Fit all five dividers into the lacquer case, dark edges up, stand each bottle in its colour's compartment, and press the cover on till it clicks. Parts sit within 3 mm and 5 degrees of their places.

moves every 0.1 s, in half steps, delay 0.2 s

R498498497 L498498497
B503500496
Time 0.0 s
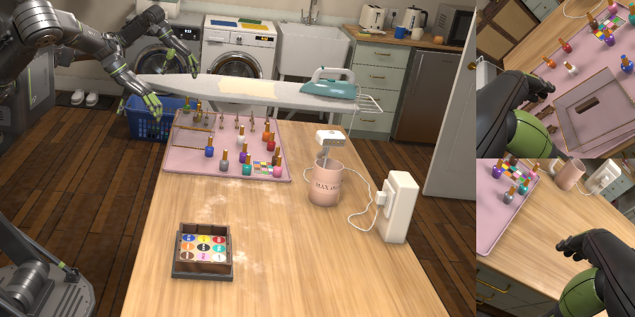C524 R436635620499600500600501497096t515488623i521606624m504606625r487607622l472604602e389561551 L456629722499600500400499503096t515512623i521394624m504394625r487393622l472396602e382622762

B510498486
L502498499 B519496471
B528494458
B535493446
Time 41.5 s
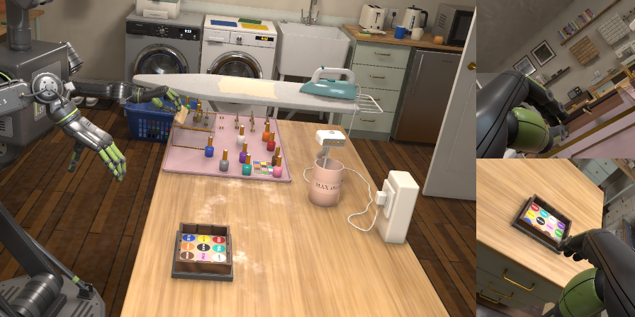C524 R427638529500600500600500498096t515488623i521606624m504606625r487607622l472604602e341607487 L456664721580560497440580503000t515461624i524447625m507447625r491460564l479461558e329655731

L500484500r499500497
L500476500500500504500l500500498
L503472501501500509500r500500497l500500498
L503474501501500513500
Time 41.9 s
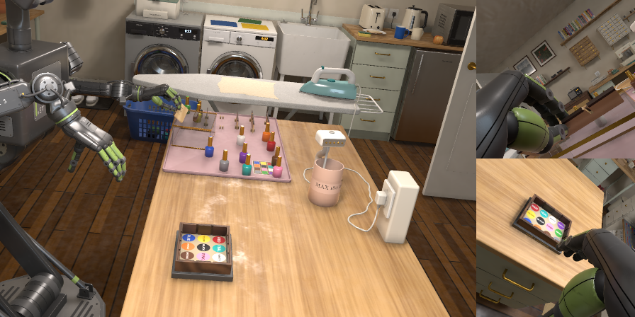C524 R427638529500600500600500498096t515488623i521606624m504606625r487607622l472604602e341607487 L456660721579562497438579503000t515461624i524447625m506447626r490460561l479461555e329652733

L503478501500500519500r500499497l500499498
L504482500501500523500
L503484498502500525500
L503484498501500528500r500499498l500499498
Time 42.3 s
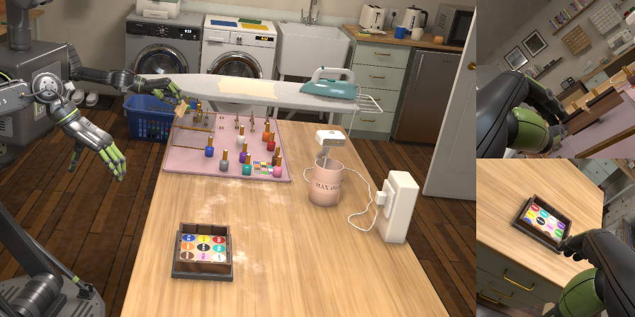C524 R427638529500600500600500498096t515488623i521606624m504606625r487607622l472604602e341607487 L456656721570571497429570504000t515461624i524447625m506447626r490459558l479460553e332635743

L506486498501500531500
L506488498502500529500
L504486500502498529500
L504486500502498529500r500498499l500499500
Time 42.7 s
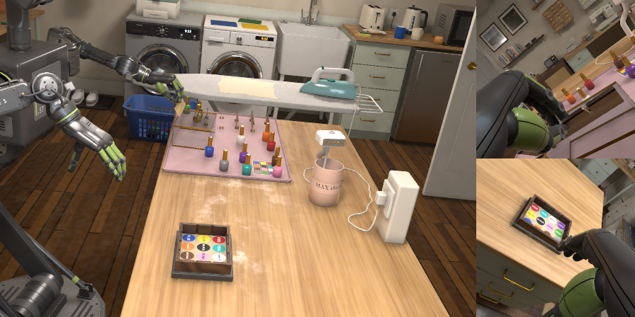C524 R427638529500600500600500498096t515488623i521606624m504606625r487607622l472604602e341607487 L456654721551586498414551504000t515461624i524447625m506447626r490458556l478459551e341611750

L506486498502500529500e543408496
L506486498501500531500e544414491
L504486500501500531500
L504486500501500528500
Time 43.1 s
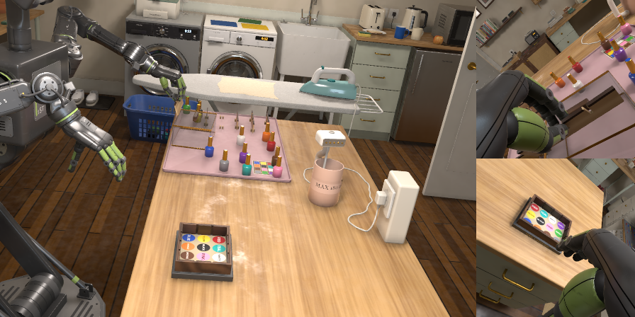C524 R427638529500600500600500498096t515488623i521606624m504606625r487607622l472604602e341607487 L456651721529596499404529504000t515461624i524447625m506447626r490457556l478458551e350592749

L506486498501500528500
L506488498501500523500
L503492498500500514500
L500496500500500507500
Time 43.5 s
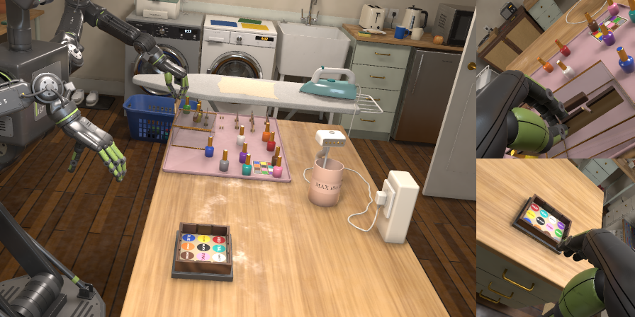C524 R427638529500600500600500498096t515488623i521606624m504606625r487607622l472604602e341607487 L457649720511599500401511504000t515461624i524447625m506447626r490457556l478458551e358584747

hold
hold
L500498500500500500500t500489496m500508496
hold
hold
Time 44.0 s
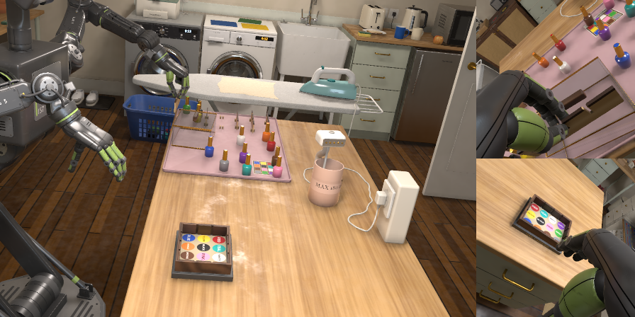C524 R427638529500600500600500498096t515488623i521606624m504606625r487607622l472604602e341607487 L457649721509600500400509504000t515461624i524447625m506447626r490457556l478458551e359584747

L501498497
hold
L500494500
L500490500
hold
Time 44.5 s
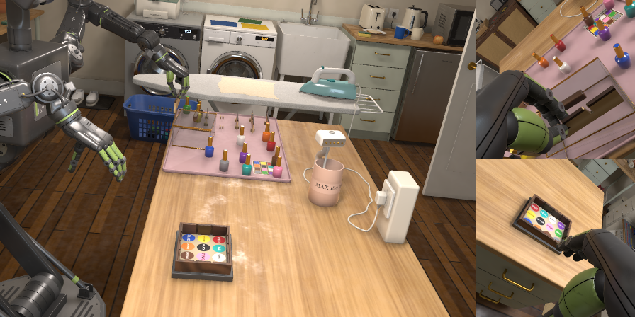C524 R427638529500600500600500498096t515488623i521606624m504606625r487607622l472604602e341607487 L457649720508600500400508504000t515462624i524447625m507448625r490457556l478458551e359584747

L500496500
hold
hold
B501500499
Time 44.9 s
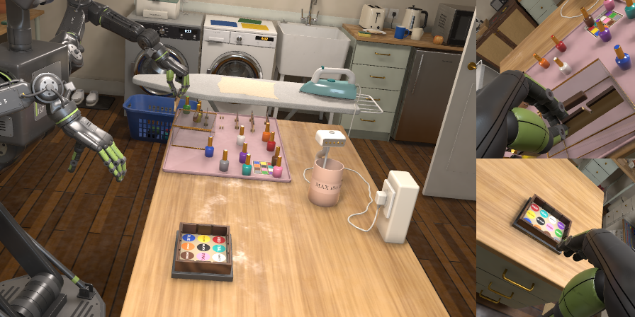C524 R427638529500600500600500498096t515488623i521606624m504606625r487607622l472604602e341607487 L457648720509600500400509504000t515462624i524447625m507448625r490457556l478458551e359583747

B505501491
B512502477
B520503461
B527504448
B532505439
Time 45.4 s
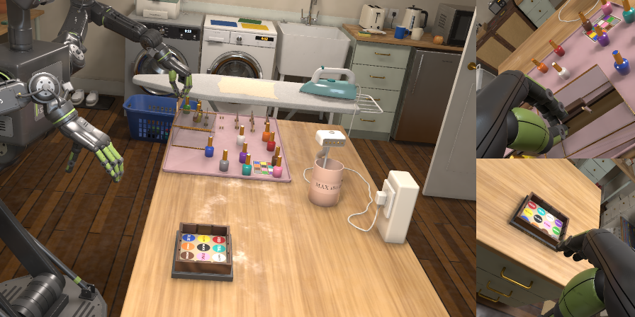C524 R425638525501600500600499493096t515488623i521606624m504606625r487607622l472604602e337607488 L464647715509600500401509509000t515462624i524447625m507448625r490457556l478458551e372584746

B535505434
B536504432
B533504436
B529504443
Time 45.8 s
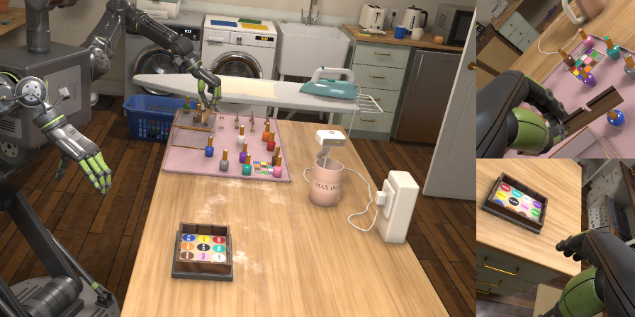C524 R421638511500600500597500474096t515488623i521606624m504606625r487607622l472604602e326607491 L495648690508600498404508528000t515462624i524447625m507448625r490457556l478458551e411583737

L494496499500500500500 B523503455
B516502470
B507501486
Lt501488496i499504498m498508495
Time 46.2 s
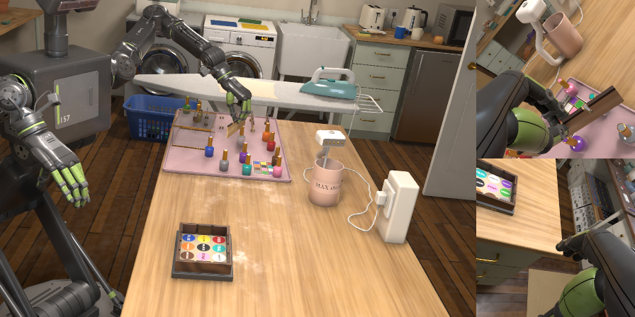C524 R415639499500600500591500459096t515488623i521606624m504606625r487607622l472604602e318608495 L516648664507600497410508543000t515462624i524447625m507448625r490457556l478458551e437583726

hold
hold
hold
hold
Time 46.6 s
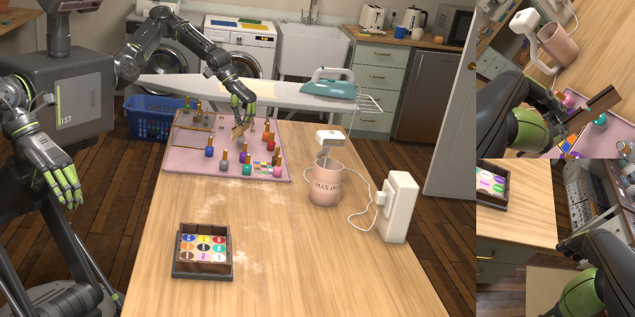C524 R413638499501600500591499458096t515488623i521606624m504606625r487607622l472604602e318607495 L516647663508600497411509544000t515461624i524447625m506449624r490457556l478458551e438583726

hold
hold
hold
L498498489
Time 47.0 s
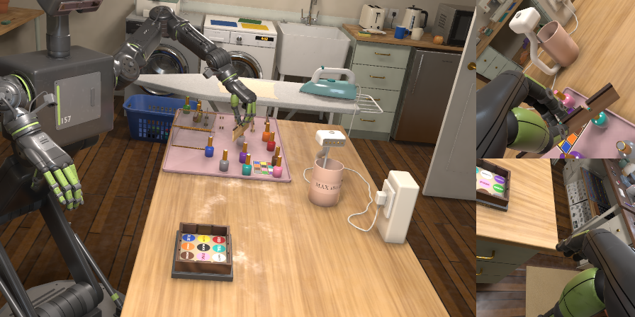C524 R414638498500600500591500458096t515488623i521606624m504606625r487607622l472604602e318607495 L517648662507600497410508544000t515462624i524446625m506448625r490457556l478458551e438583726

L497500473500502500500
L493506449500506500500
L490510430502508499500
L488512412503510501500
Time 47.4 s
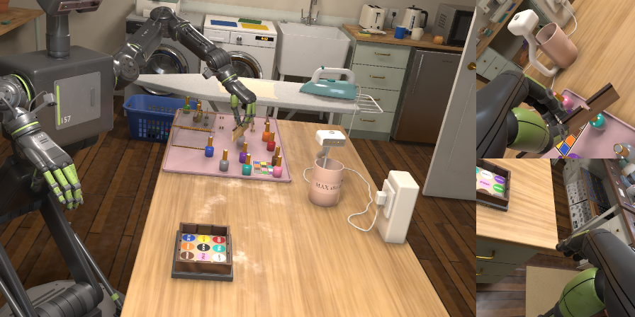C524 R413638499501600500591500458096t515488623i521606624m504606625r487607622l472604602e318607495 L516648656508600496411508546000t515462624i524446625m506448625r490457556l478458551e442586725

L487512403501510502500
L490510411500506500500
L493508426500504500500
L492508429500504500500e575660435
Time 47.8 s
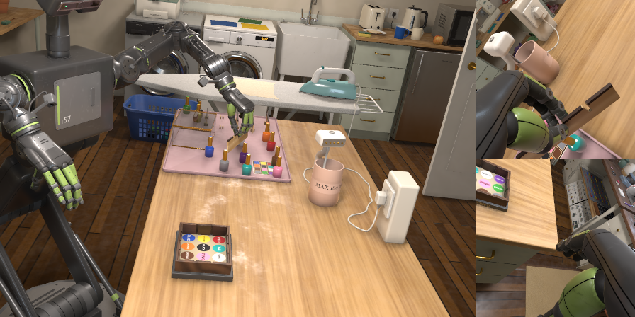C524 R413638498500600500591500458096t515488623i521606624m504606625r487607622l472604602e318607495 L514651637507600497414507551000t515462624i524446625m506448625r490457556l478458551e460605722

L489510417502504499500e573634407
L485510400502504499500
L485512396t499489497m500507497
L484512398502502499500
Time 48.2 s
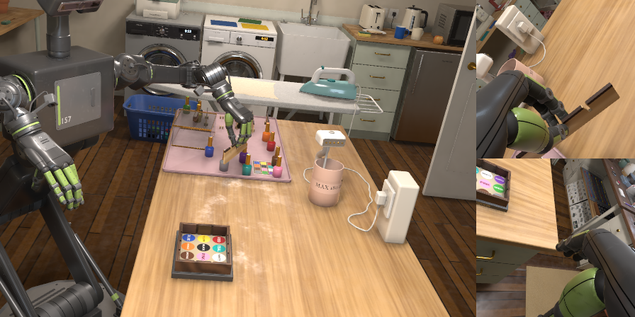C524 R414638499500600500591500458096t515488623i521606624m504606625r487607622l472604602e318607495 L512653621507600497416507553000t515462624i524446625m506448625r490457556l478458551e476636703

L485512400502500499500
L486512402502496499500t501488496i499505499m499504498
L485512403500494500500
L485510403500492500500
